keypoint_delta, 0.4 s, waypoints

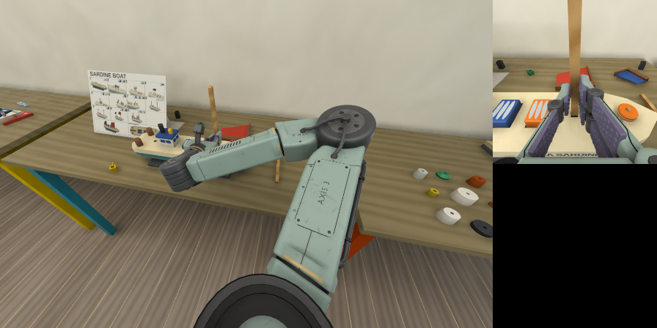R -111 373 519, 20 26 94, 98 0 -21, 11. Base. Head 12 44. Camera 1332, 0 70 72, 100 0 0

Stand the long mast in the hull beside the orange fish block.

R501522500510501498489501502 B500500500
